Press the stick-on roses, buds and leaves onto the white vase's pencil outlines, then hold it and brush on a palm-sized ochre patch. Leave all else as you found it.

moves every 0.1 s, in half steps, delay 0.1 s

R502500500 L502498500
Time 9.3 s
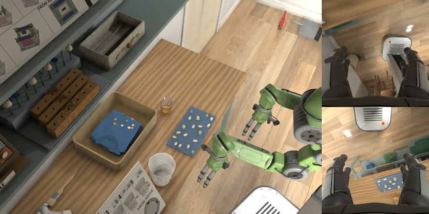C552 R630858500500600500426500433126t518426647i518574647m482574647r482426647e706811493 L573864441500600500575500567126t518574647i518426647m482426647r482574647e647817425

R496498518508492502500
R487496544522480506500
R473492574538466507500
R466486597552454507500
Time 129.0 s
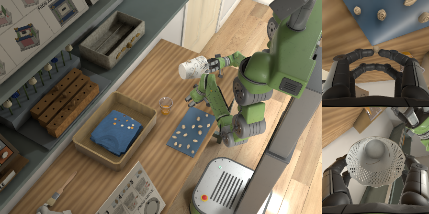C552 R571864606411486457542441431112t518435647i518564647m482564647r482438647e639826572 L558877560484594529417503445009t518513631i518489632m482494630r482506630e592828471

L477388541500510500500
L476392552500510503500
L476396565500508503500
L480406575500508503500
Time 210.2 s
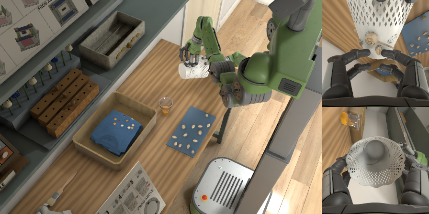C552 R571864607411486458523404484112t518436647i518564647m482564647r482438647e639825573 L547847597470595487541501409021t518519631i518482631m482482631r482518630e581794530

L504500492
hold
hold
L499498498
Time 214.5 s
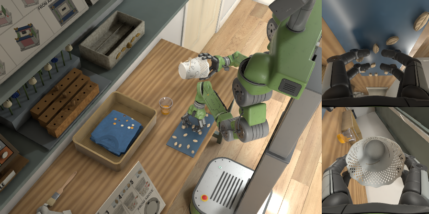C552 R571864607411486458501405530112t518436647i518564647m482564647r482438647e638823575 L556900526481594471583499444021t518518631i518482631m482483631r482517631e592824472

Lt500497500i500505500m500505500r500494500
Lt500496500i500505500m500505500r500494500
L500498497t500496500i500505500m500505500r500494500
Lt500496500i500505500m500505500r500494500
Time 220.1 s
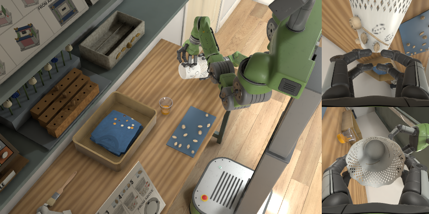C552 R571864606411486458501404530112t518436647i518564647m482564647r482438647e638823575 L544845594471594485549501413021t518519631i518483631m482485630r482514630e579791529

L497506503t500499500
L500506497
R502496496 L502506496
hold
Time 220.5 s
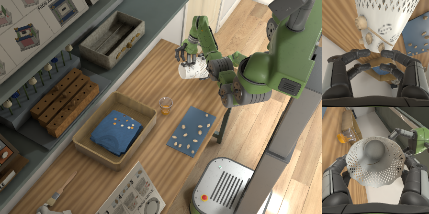C552 R571864607410486458501405530112t519435647i518563647m482563647r482438647e638823574 L542846596471594484549501413020t518518630i518482630m482482630r482518631e579791530

hold
L502496496
L503490495t501501501
L507492489
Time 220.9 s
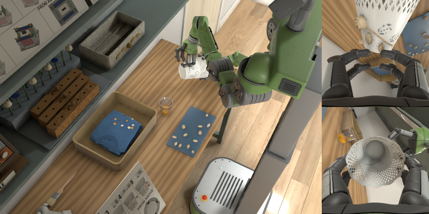C552 R571864607410487458500404529112t519435647i518564647m482563647r482438647e638823574 L543846595471595485549501413020t518518630i518482630m482482630r482518631e579790530

L511498485
L510506487
L505508493t499500500
L500506497
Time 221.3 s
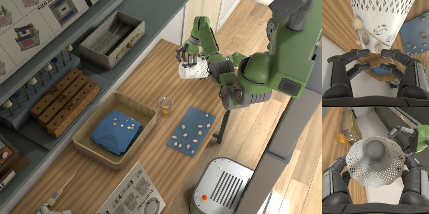C552 R571864606411486458501404530112t519435647i518564647m482564647r482438647e638823574 L544846594471594485549501413021t519518631i518482630m482482630r482518631e580792528

hold
hold
hold
hold
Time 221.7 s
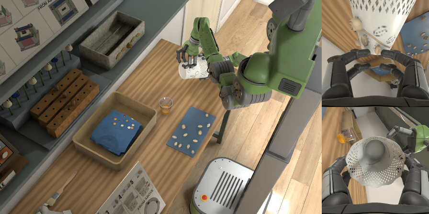C552 R571864607411486458501405530112t519435647i518564647m482564647r482438647e638823575 L544847594471594485549501413021t518518631i518482630m482482630r482518631e580792528

hold
L502496499
L500496500500502500500
L500496500
L499498498
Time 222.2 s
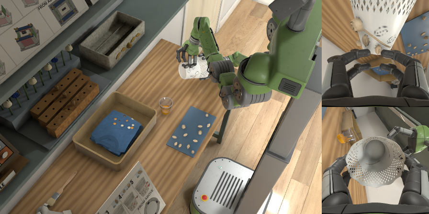C552 R571864607411486458501405530112t519435647i518564647m482564647r482438647e638823575 L544847594471594485549501413021t518518631i518482630m482482630r482518631e580792528

hold
hold
hold
L503494495
L505490490
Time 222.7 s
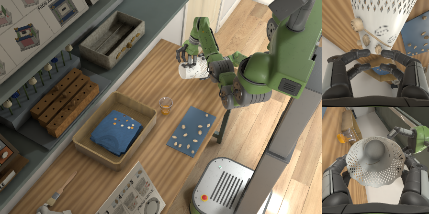C552 R571864607411486458501404530112t519435647i518564647m482564647r482438647e638823574 L544847594471594485548501413021t518518631i518482630m482482630r482518631e580792528

L509490479
L511492473
L508498478
L502502490
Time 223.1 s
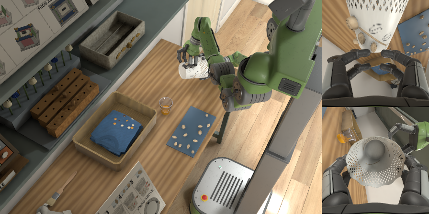C552 R571864607411486458501405530112t519435647i518564647m482564647r482438647e638823575 L545845592471594485548501413021t518518631i518482630m482482630r482518631e581793526

L500508497
L502508499
hold
L502502496i500500501
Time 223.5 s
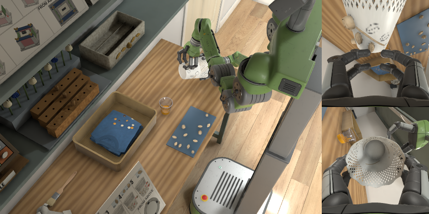C552 R571864607411486457500404530112t519435647i518563647m482563647r482438647e638823575 L545846591471594485549501413021t518518631i518482630m482482630r482518631e581794525

L502494496
L500490497
L500492503
L498498507
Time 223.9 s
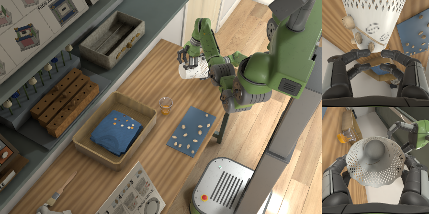C552 R571864607411486458501404529112t519435647i518564647m482564647r482438647e638823574 L545845591471594485548501413021t518518631i518482631m482482630r482518631e581793526

L500504506
Rt499530503i501461501m501460501r501537501 L500506500
Ri501461501m501460501r501537501 L500506497
Ri501461501m501460501r501537501 L502502496
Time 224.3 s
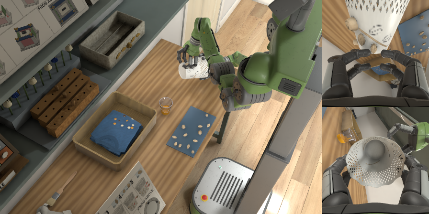C552 R571864607411486458501405530112t519435647i518564647m482564647r482438647e638823575 L545846592471594484548500413021t518518631i518482631m482482630r482518631e580793527

Ri501461501m501460501r501537501
Ri501461501m501460501r501537501
Ri501461501m501460501r501537501
Ri501461501m501460501r501537501
Ri501461501m501460501r501537501
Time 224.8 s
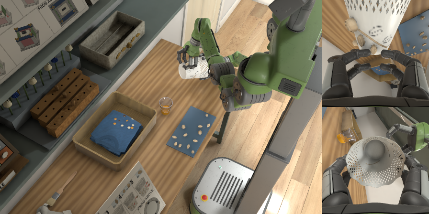C552 R571864607411486458501405530112t519435647i518564647m482564647r482438647e638823575 L545847592471594485548501413021t518518631i518482631m482482630r482518631e580793526

Ri501461501m501460501r501537501 L502496496
Ri501461501m501460501r501537501 L504496492
Ri501461501m501460501r501537501 L504496492
Ri501461501m501460501r501537501
Ri501461501m501460501r501537501
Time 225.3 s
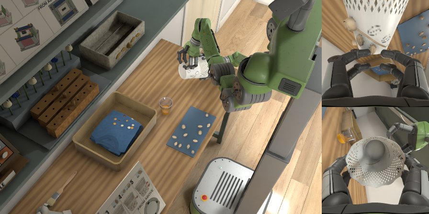C552 R571864606411486458501404530112t519435647i518564647m482564647r482438647e638823575 L545847592471594485548501413021t518518631i518482631m482482630r482518631e581793526

Ri501461501m501460501r501537501
Ri501461501m501460501r501537501
Ri501461501m501460501r501537501 L502498496
Ri501461501m501460501r501537501
Ri501461501m501460501r501537501
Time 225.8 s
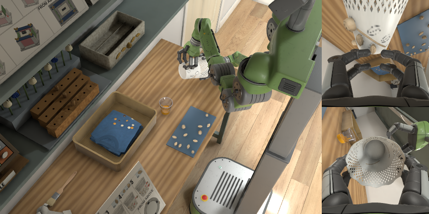C552 R571864607411486458501405530112t519435647i518564647m482564647r482438647e638823575 L545847592471594485549501413021t518518631i518482631m482482630r482518631e581793526

Ri501461501m501460501r501537501 L500496497
Ri501461501m501460501r501537501 L500494500
Ri502461501m502460501r502537501 L495490504
Ri502461501m502460501r502537501 L491490511
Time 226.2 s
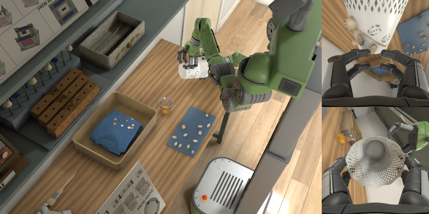C552 R571864606411486458501404530112t519435647i518564647m482564647r482438647e638823575 L545846592471594485548501413021t518518631i518482631m482482630r482518631e581793526

Ri502461501m502460501r502537501 L486492514
Ri502461501m502460501r502537501 L491498511
Ri502461501m502460501r502537501 L497502503
Ri502461501m502460501r502537501 L502506496
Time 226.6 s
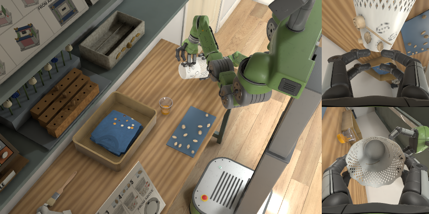C552 R571864607411486458501405530112t519435647i518564647m482564647r482438647e638823575 L543845595471594484549501413021t518518631i518482631m482482630r482518631e579790529

Ri502461501m502460501r502537501 L502506496
Ri502461501m502460501r502537501 L502504496
Ri502462501m502460501r502538501
Ri502462501m502460501r502538501 L502496496
Ri502462501m502460501r502538501 L502490493t501500500
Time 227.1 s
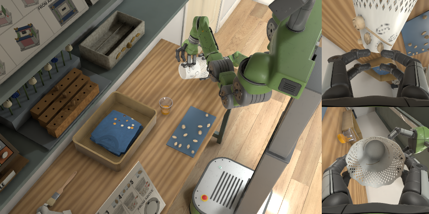C552 R571864607410487458500404530112t519435647i518563647m482563647r482438647e638823574 L543846595471594485548501412020t518518630i518482631m482482630r482518631e579791529

Ri502461501m502460501r502537501 L505490490
Ri502461501m502460501r502537501 L509496489
Ri502461501m502460501r502537501 L509504489
Ri502461501m502460501r502537501 L505510493
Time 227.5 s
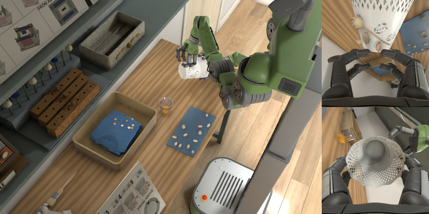C552 R571864607411486458501404530112t519435647i518564647m482564647r482438647e638823574 L544845594471594485548501413020t519518630i518482631m482482630r482518631e580791528

Ri502461501m502460501r502537501
Ri502461501m502460501r502537501
Ri502461501m502460501r502537501
Ri502461501m502460501r502537501 L500500497
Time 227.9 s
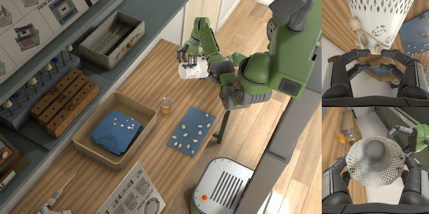C552 R571864607411486458501405530112t519435647i518564647m482564647r482438647e638823575 L544847594471594485548501413020t519518630i518482631m482482630r482518631e580792528

Rt499530503i502461501m502460501r502537501
Ri502461501m502460501r502537501
Ri502461501m502460501r502537501
Ri502461501m502460501r502537501 L500496500
Ri502461501m502460501r502537501 L500496503
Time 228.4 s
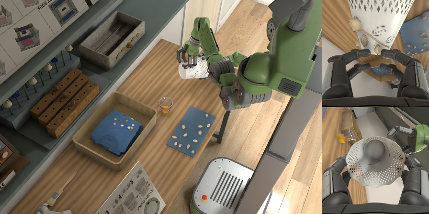C552 R571864606411486458501404530112t518435647i518564647m482564647r482438647e638823575 L544847594471594485548501413020t519518630i518482631m482482630r482518631e580792528

Ri502461501m502460501r502537501
Ri502461501m502460501r502537501 L500498500
Ri502461501m502460501r502537501
Ri502461501m502460501r502537501
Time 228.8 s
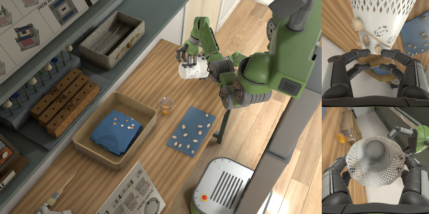C552 R571864607411486458501405530112t518435647i518564647m482564647r482438647e638823574 L544847595471594485548501413020t519518630i518482631m482482630r482518631e580791529

Ri502461501m502460501r502537501
Ri502461501m502460501r502537501
Ri502461501m502460501r502537501
Ri502461501m502460501r502537501
Ri502461501m502460501r502537501 L502498496
Ri502461501m502460501r502537501 L502494493
Ri502461501m502460501r502537501 L504490492
Ri502461501m502460501r502537501 L497490503
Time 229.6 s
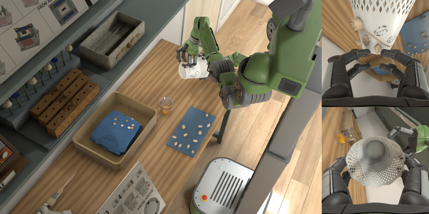C552 R571864607411486458501405530112t518435647i518564647m482564647r482438647e638823575 L544846594471594485548501413020t519518630i518482631m482482630r482518631e580791528

Ri502461501m502460501r502537501 L489492512
Ri502461501m502460501r502537501 L491496511
Ri502461501m502460501r502537501 L497502503
Ri502461501m502460501r502537501 L500506497500500500500
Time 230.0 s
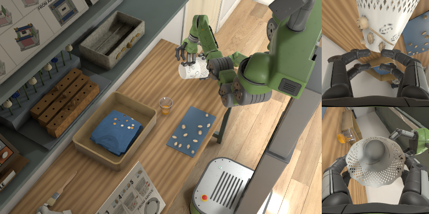C552 R571864607411486458501405530112t518435647i518564647m482564647r482438647e638823575 L542845596471594484548501413020t519518630i518482631m482482630r482518631e579789531

Ri502461501m502460501r502537501 L502508496
Ri502461501m502460501r502538501
Ri502462501m502460501r502538501
Ri502462501m502460501r502538501 L502494496
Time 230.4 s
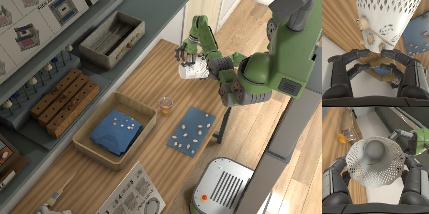C552 R571864607410487458500404530112t518435647i518563647m482563647r482438647e638823574 L542846596471594484548500413020t519518630i518482631m482482630r482518631e579789531

Ri502462501m502460501r502538501 L502490493t499500501
Ri502461501m502460501r502537501 L508492488
Ri502461501m502460501r502537501 L513498481
Ri502461501m502460501r502537501 L511504485
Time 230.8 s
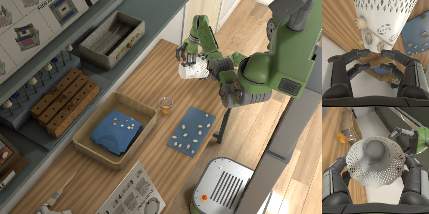C552 R571864607410486458501404530112t518435647i518564647m482564647r482438647e638823574 L543845595471594484548500413020t518518631i518482631m482482630r482518631e579790530

Ri502461501m502460501r502537501 L505508493e500510500
Ri502461501m502460501r502537501 Le498506504
Ri502461501m502460501r502537501 L500502497
Ri502461501m502460501r502537501 L500498497
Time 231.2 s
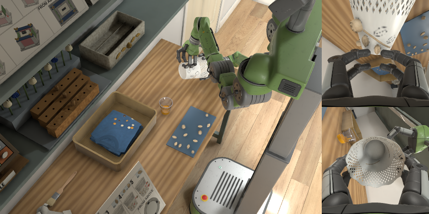C552 R571864606411486458501405530112t518435647i518564647m482564647r482438647e638824574 L544847594471594484548500413020t518518631i518482631m482482630r482518631e580792528

Ri502461501m502460501r502537501
Ri502461501m502460501r502537501
Ri502461501m502460501r502537501
Ri502461501m502460501r502537501
Ri502461501m502460501r502537501 L500498500
Ri502461501m502460501r502537501 L498498504
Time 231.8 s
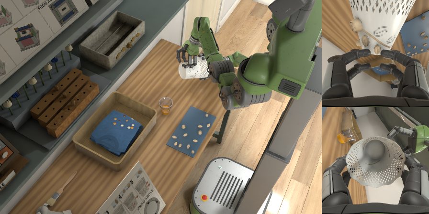C552 R571864606411486458501405530112t518435647i518564647m482564647r482438647e638824574 L544847594471594484548500413020t518518631i518482631m482482630r482518631e580792529

Ri502461501m502460501r502537501
Ri502461501m502460501r502537501 L500496500
Ri502461501m502460501r502537501
Ri502461501m502460501r502537501
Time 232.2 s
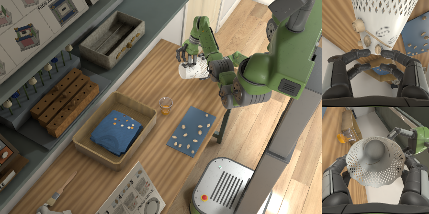C552 R571864607411486458501405530112t518435647i518564647m482564647r482438647e638824574 L544847595471594484549500413020t518518631i518482631m482482630r482518631e579791530

Ri502461501m502460501r502537501
Ri502461501m502460501r502537501
Ri502461501m502460501r502537501
Ri502461501m502460501r502537501
Ri502461501m502460501r502537501
Ri502461501m502460501r502537501 L502494493
Ri502461501m502460501r502537501 L504490489
Ri502461501m502460501r502537501 L509490477
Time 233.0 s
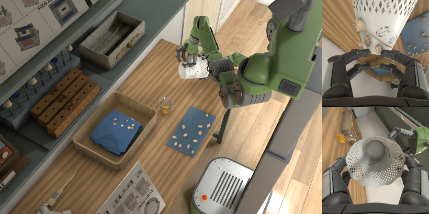C552 R571864607411486458501405530112t518435647i518564647m482564647r482438647e638824574 L544846595471594484548500413020t518518631i518482631m482482630r482518631e580791529

Ri502461501m502460501r502537501 L513492468
Ri502461501m502460501r502537501 L511498473
Ri502461501m502460501r502537501 L505502488
Ri502461501m502460501r502537501 L502506496
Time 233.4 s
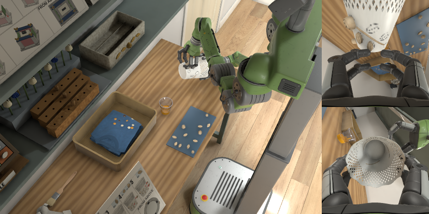C552 R571864606411486458501404530112t518435647i518564647m482564647r482438647e638824574 L546845591471594485548501412020t518518631i518482631m482482630r482518631e581793525

Ri502461501m502460501r502537501 L500508500
Ri502461501m502460501r502538501
Ri502462501m502460501r502538501
Ri502462501m502460501r502538501 L502494496i500499501
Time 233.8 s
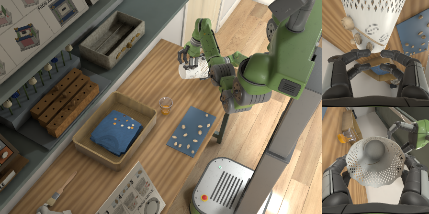C552 R571864607411486457500404530112t518435647i518563647m482563647r482438647e638824574 L545846591471594484549501413019t518518631i518483630m482482630r482518631e581794525

Ri502462501m502460501r502538501 L500490497
Ri502461501m502460501r502537501 L498492507
Ri502461501m502460501r502537501 L496498514
Ri502461501m502460501r502537501 L496504511
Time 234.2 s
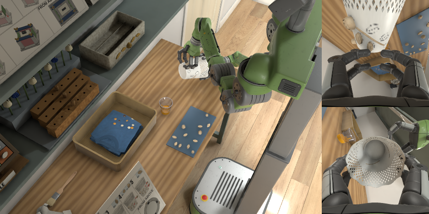C552 R571864606411486458501404530112t518435647i518564647m482564647r482438647e638824574 L545845592471594484549500413020t518518631i518482631m482482630r482518631e580792527

Ri502461501m502460501r502537501 L500508503
Ri502461501m502460501r502537501 L502506496
Ri502461501m502460501r502537501
Ri502461501m502460501r502537501
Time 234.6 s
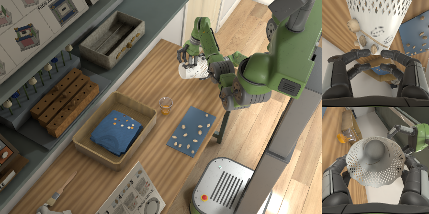C552 R571864607411486458501405530112t518435647i518564647m482564647r482438647e638824574 L545847593471594484549500413020t518518631i518482631m482482630r482518631e580792528

Ri502461501m502460501r502537501
Ri502461501m502460501r502537501
Ri502461501m502460501r502537501
Ri502461501m502460501r502537501
Ri502461501m502460501r502537501 L503498495
Ri502461501m502460501r502537501 L504498492
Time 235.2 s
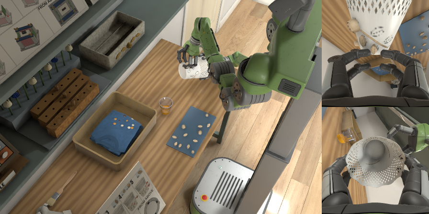C552 R571864607411486458501405530112t518435647i518564647m482564647r482438647e638824574 L545847593471594484548500413020t518518631i518482631m482482630r482518631e580792527

Ri502461501m502460501r502537501 L504498492500502500500
Ri502461501m502460501r502537501 L502498493
Ri502461501m502460501r502537501
Ri502461501m502460501r502537501
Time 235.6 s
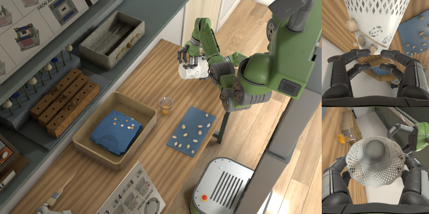C552 R571864606411486457501404530112t518435647i518564647m482564647r482438647e638824574 L545847592471594485548500412021t518518631i518481631m482482630r482518631e581793527

Ri502461501m502460501r502537501 Li500501499
Ri502461501m502460501r502537501
Ri502461501m502460501r502537501 L502498496
Ri502461501m502460501r502537501
Ri502461501m502460501r502537501
Ri502461501m502460501r502537501 Li500501500
Ri502461501m502460501r502537501
Ri502461501m502460501r502537501 L502498496i500502500
Ri502461501m502460501r502537501
Ri502461501m502460501r502537501
Ri502461501m502460501r502537501 L502498496i500502499
Ri502461501m502460501r502537501
Ri502461501m502460501r502537501
Ri502461501m502460501r502537501 L500500500
Ri502461501m502460501r502537501 L498500501
